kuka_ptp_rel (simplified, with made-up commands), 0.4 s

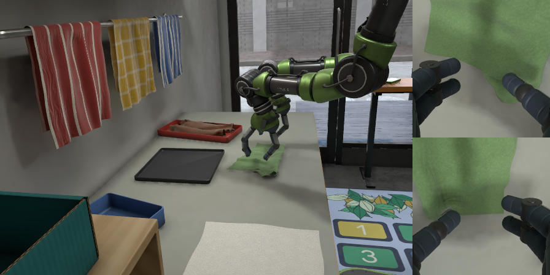R joints -8 7 82 0 -112 0, 497 -162 63, 29 4 -96, 95 13 29, 42, tips 0 -30 146, 12 29 147, -12 29 147. L joints -21 11 77 14 -111 32, 480 54 63, 23 3 -97, -96 -14 -23, 42, tips 0 30 146, 12 -29 147, -12 -29 146. Torso joints 748. Base. Camera 161 1120 515, 40 -85 -33, -91 -40 -6

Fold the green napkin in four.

R: PTP_REL {A1 1.74, A2 1.23, A3 -0.54, A4 0.87, A5 0.53, A6 1.51}
R: GRIP(41.8)
L: PTP_REL {A1 1.46, A2 7.11, A3 -9.06, A4 -1.71, A5 0.17, A6 -5.15}
L: GRIP(42.1)
